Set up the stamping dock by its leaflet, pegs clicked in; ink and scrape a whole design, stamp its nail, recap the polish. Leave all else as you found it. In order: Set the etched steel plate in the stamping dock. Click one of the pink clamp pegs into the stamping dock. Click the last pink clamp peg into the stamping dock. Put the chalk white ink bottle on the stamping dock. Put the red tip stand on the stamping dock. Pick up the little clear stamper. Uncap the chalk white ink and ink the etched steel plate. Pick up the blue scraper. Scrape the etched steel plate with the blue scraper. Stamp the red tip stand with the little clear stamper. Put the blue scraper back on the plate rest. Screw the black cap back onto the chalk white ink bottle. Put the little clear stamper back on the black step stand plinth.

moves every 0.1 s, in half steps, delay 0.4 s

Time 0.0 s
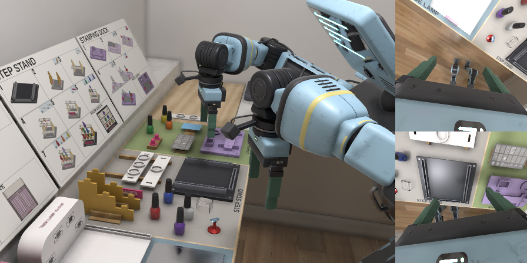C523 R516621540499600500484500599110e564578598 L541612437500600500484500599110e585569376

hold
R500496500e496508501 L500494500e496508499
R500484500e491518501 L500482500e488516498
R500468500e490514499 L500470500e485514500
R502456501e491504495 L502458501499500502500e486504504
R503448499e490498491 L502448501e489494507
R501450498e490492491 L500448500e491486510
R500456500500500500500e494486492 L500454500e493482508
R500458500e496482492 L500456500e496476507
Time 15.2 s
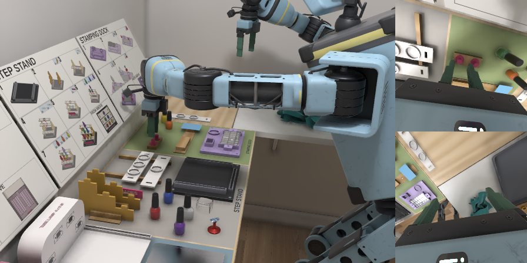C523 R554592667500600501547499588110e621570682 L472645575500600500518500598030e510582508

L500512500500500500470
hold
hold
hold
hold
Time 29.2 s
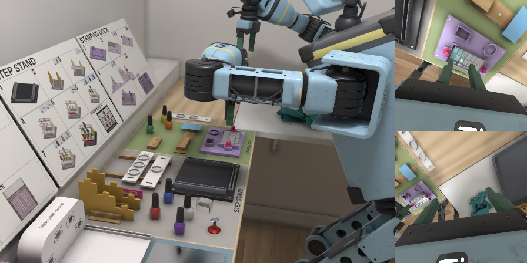C523 R554592667500600501547499588110e621570682 L532634576500600501484499599036e508575500

L467502383498458499500e535500375
L467502383498460499500e546500378
L465500382500460500500e559500382
L465500384500460500500
L467502383498460499500
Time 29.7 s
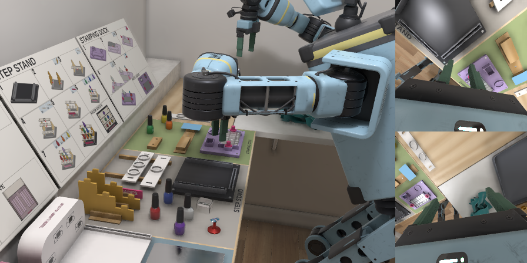C523 R554592667500600501547499588110e621570682 L523634544500600500447500585036e513575464

L467502383498460499500
L465500384500460500500
L465500384500460500500
L468500387498460499500
L469500392498462499500e568502456
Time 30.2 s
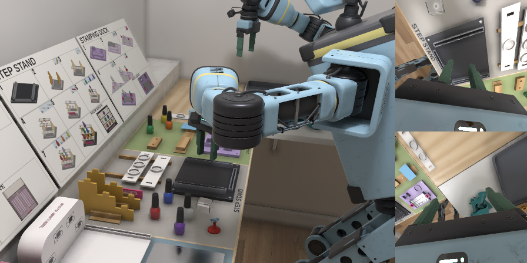C523 R554592667500600501547499588110e621570682 L514634514500600500421500562036e528575439

L473502410498470499500e554504468
L483500440499480502500e533502481
L489498467499488502500e516500490
Le503500497
hold
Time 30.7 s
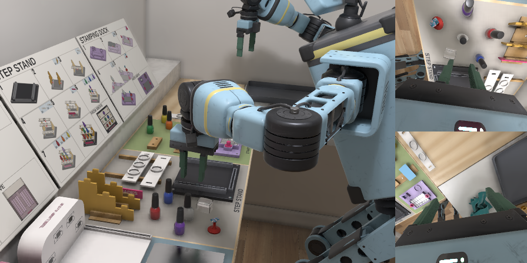C523 R554592667500600501547499588110e621571682 L504634480501600500403501525036e552575419

hold
L500500500
L503504499500502500500
L505510497500504500500
L505520497500506500500
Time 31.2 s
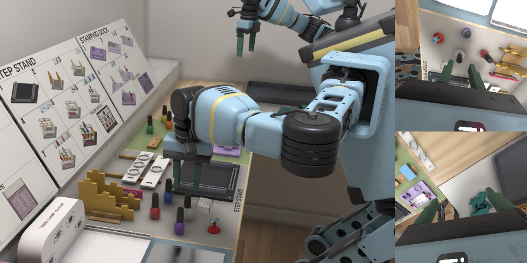C523 R554592667500600501547499588110e621571682 L503634474500600500402500518036e555575418

L505530497500506500500
L503536499
L500536500
L500530500
L500520500
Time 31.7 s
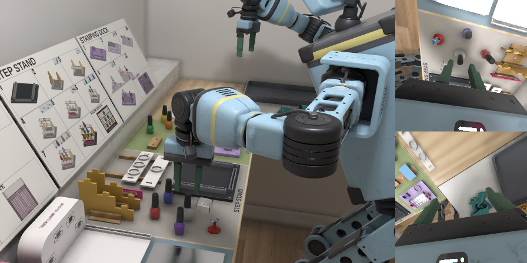C523 R554592667500600501547499588110e621571682 L503637474500600500402500521036e555575417

L500510500500500500493
L500504500
hold
L500500500500500500493
hold
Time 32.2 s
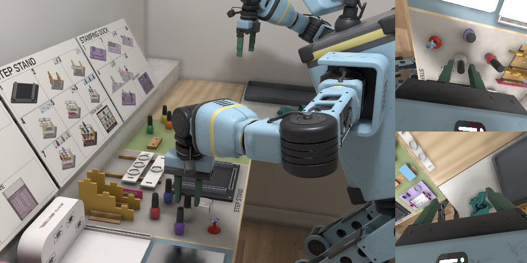C523 R554592667500600501547499588110e621571682 L504645474500600500402500522036e554575418

L500500500500500500493
hold
L500500500500500500493
hold
hold
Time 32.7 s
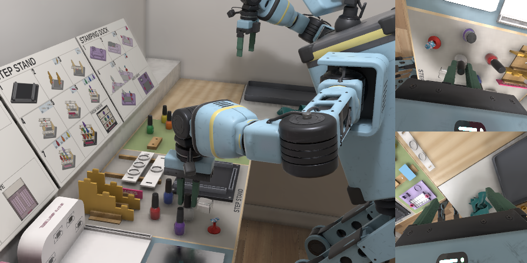C523 R554592667500600501547499588110e621571682 L504645474500600500402500522022e554575418

L500496500
L500488500
L501468504
L503446511
L505426525500502500500
L506412542500506500500
L508426568500518500500
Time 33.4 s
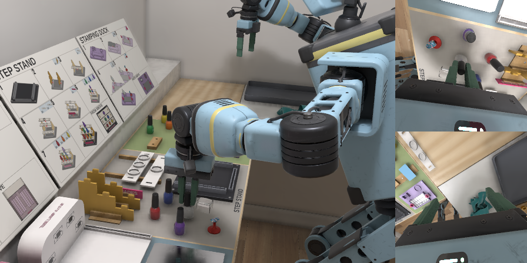C523 R554592667500600501547499588110e621571682 L504642474500600500402500522017e555575418

L514460596500538500500
L516486616498550499500e413494559
L519498621500552500500e409488570
L519500621501550498500
L518500619501550498500
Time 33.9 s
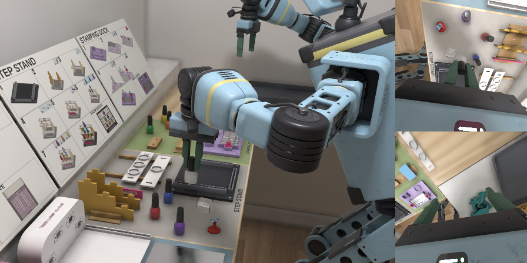C523 R554592666500600501547499588110e621571682 L506624486499600500405499532017e549574420

L517500620502550501500
L519500621502550501500
L519500621502552501500e441492609
L517500620502552501500e451490617
L518498619500550500500e461494620
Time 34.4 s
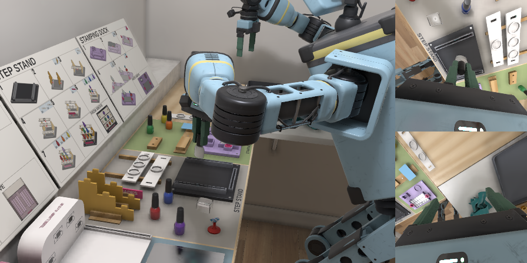C523 R554592667500600501547499588110e621570682 L511623523500600500435500576017e522572447

L520498619500550500500e471496621
L518504619502550501500e482500620
L516512618502552501500e492502615
L514530596502546501500e499516598
L509556566502532501500e503530566
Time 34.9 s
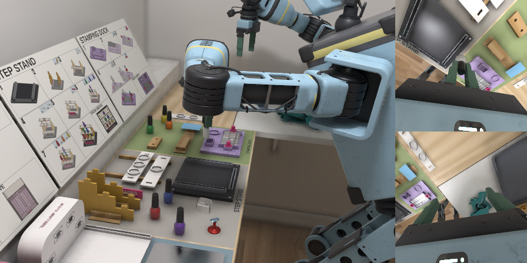C523 R554592667500600501547499588110e621570682 L516623553500600499474501597017e510571473

L504564535502518501500
L501548517502510501500
L500528506
L499510502500502500500
hold
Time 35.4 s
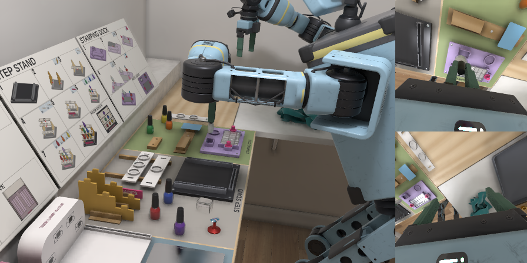C523 R554592667500600501547499588110e621571682 L520632578500600500514500599017e508574501

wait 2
L501502498
hold
L498504499
L498506499500498500500
L501510498
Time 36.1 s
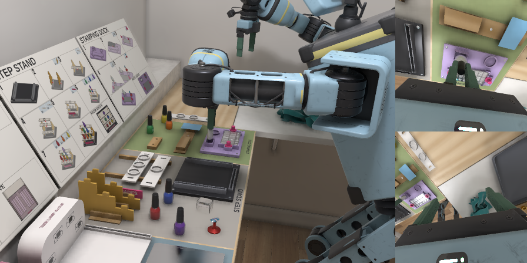C523 R554592667500600501547499588110e621570682 L520637580500600500518500598017e509578504

L501510498
L500510500
L500512500
L500512500
L500508500
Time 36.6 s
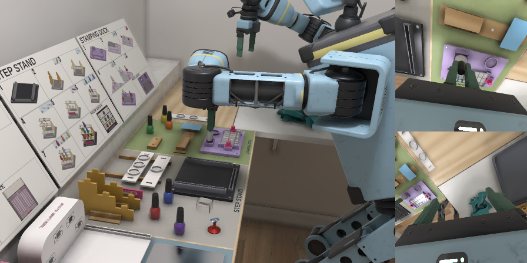C523 R554592667500600501547499588110e621570682 L520639579500600500517500599017e509579503

L500508500
L500508500
L500506500
L500506500
L500508500
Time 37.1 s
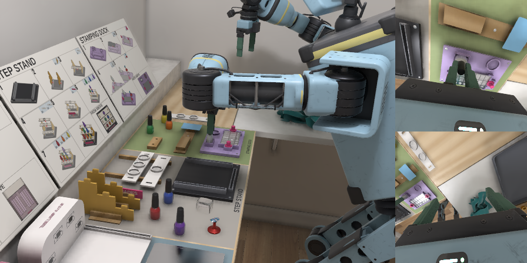C523 R554592667500600501547499588110e621570682 L520642579500600500517500599017e509580503

L500500500
hold
hold
hold
hold
hold
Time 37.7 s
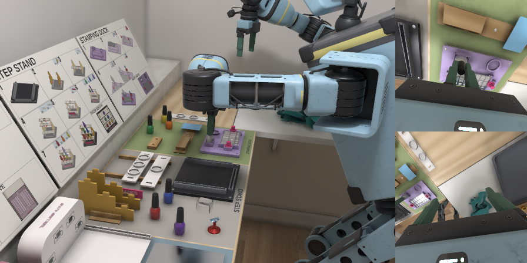C523 R554592667500600501547499588110e621570682 L520642579500600500517500599017e509580504

L500500500500500500512
hold
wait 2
L500498500
L500490500
L500478500
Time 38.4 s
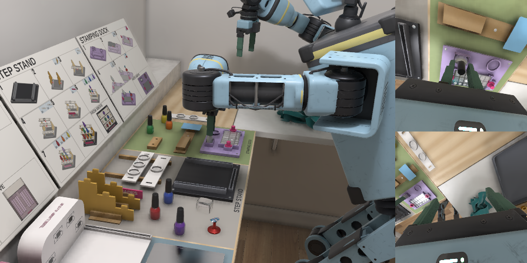C523 R554592667500600501547499588110e621570682 L520642579500600500517500599029e509580503

L500456500
L499444489500498500504
L500458454500492500500
L499480416500486500500
L498494391500482500500
L499498380500480500500
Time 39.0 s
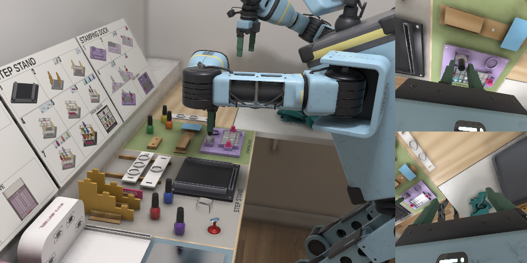C523 R554592667500600501547499588110e621570682 L520635579500600500517500599029e508576502

L500500379498480499500e520494381
L500502379498480499500e532494378
L500502379500478500500e545498376
L498500378500478500500
L498500378499480497500
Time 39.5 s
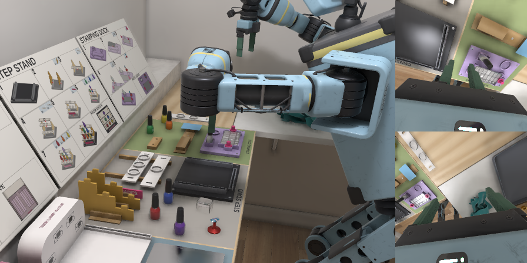C523 R554592666500600501547499588110e621571682 L519631553499600501502499600033e510575473

L500502379499480497500
L498502378498480499500
L498500378497480501500
L498500378498480499500
L500500379498480499500
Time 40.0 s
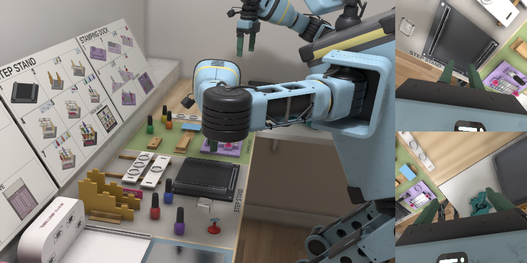C523 R554592667500600501547499588110e621570682 L519631523500600501484499599033e523575445

L500500379500480500500e618502436
L501506383500480500500e613504453
L505528403498480499500e589504469
L507546425497482501500
L503546455499488502500
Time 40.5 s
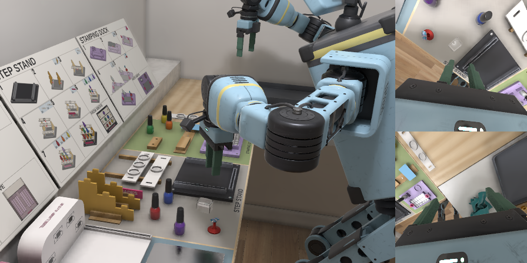C523 R554592667500600501547499588110e621570682 L519631489500600500465500594033e552574419

L502536482500494500500
L499520496
hold
hold
hold
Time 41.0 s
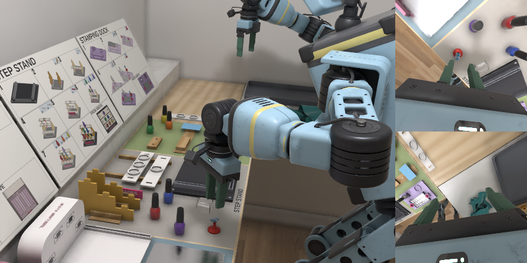C523 R554592667500600501547499588110e621570682 L520639465499600501450499587033e574575411

L503504499
L503512497498502499500
L504520495498504499500
L504524493500506500500
L504526495
L503526499
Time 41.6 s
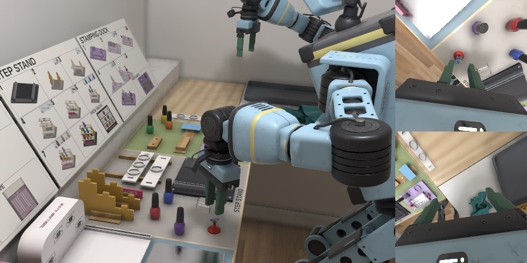C523 R554592667500600501547499588110e621570682 L520642464500600500449500586033e574574411

L500520500
L500512500500500500496
L500506500
L500502500500500500496
hold
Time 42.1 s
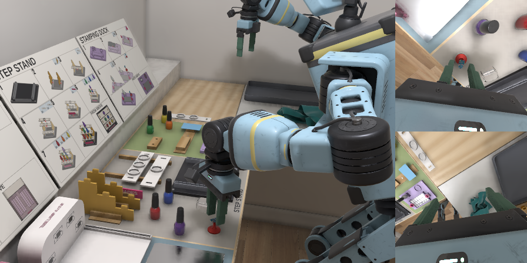C523 R554592667500600501547499588110e621570682 L521648463500600500452500588033e574574411

L500498500500500500496
hold
L500500500500500500496
hold
L500500500500500500496
